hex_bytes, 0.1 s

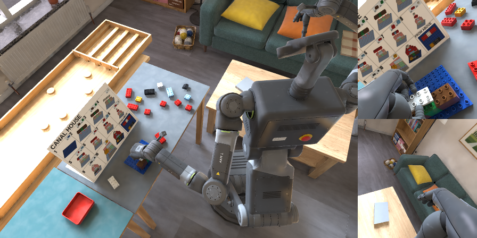R 547 785 990, 0 100 0, -5 0 100, 96, tips 15 -12 123, 21 106 124, 4 106 125, -13 107 122, -28 104 102. L -230 1145 498, 0 100 0, 86 0 -50, 16, tips 17 -25 107, 18 -68 107, 7 -45 64, -10 -43 57, -22 -41 52. Base. Camera 1207, -3 85 53, 100 4 0

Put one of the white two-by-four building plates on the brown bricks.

8008008008008008000008008008008008008008008008008008008008008008007B381781780080180AFE1800800800800800800800800800800800800800800800800800800
